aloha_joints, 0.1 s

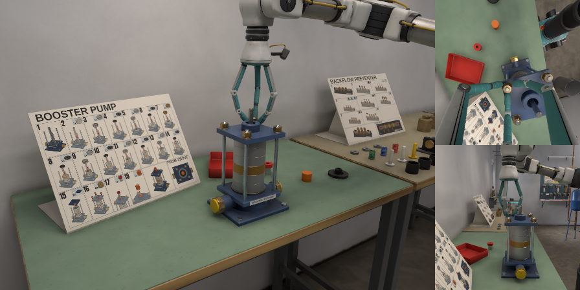R joints 107 3 -87 90 103 -93 -42, 532 158 231, 0 0 -100, -63 77 0, 26, tips 0 -19 199, 17 9 200, -16 10 199. Torso joints 317. Camera -149 811 458, 75 -58 -31, -61 -79 1
[1.864, 0.057, -1.521, 1.573, 1.797, -1.632, -0.729, 0.15, 0.000, -0.019, 0.199, 0.017, 0.009, 0.200, -0.016, 0.010, 0.199, 0.317]

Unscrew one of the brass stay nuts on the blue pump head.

[1.900, 0.056, -1.566, 1.571, 1.833, -1.590, -0.112, 0.15, 0.000, -0.020, 0.200, 0.017, 0.010, 0.200, -0.017, 0.010, 0.200, 0.317]
